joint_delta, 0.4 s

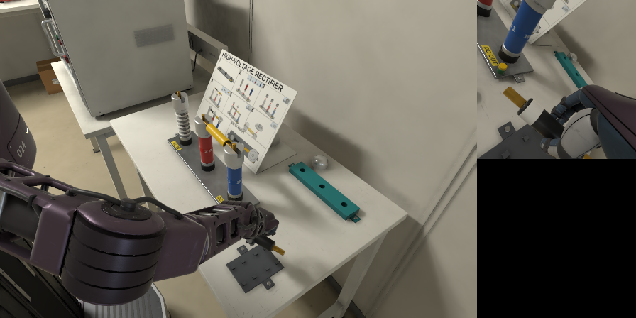R joints 89 46 -128 88 73 -16 22, 543 -191 84, 0 -1 -100, 82 58 -1, 19, tips 13 22 104, 20 53 105, 5 53 105, -8 34 48, -18 34 44. Torso joints 709. Base. Camera 364 -581 701, 25 71 -66, 94 -33 -1

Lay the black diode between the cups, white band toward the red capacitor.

R527559579560802388058485t501513496i499492498m500492497r500501499l500501499 T502 B500500500
